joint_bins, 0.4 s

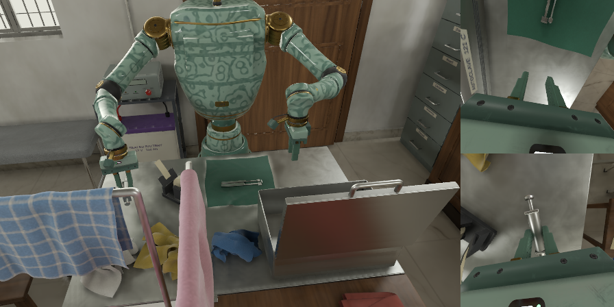R joints 56 39 -47 74 85 -97 37, 589 -326 62, 21 5 -98, 26 -97 0, 22. L joints 63 39 -56 93 109 -126 1, 513 242 124, 1 -1 -100, -100 -6 -1, 36. Torso joints 337. Base. Camera 1381 25 769, -81 0 -59, 3 100 -3

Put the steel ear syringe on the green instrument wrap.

121 143 130 153 147 121 88 29 128 128 128 128 128 128 128 83 128 128 128 128
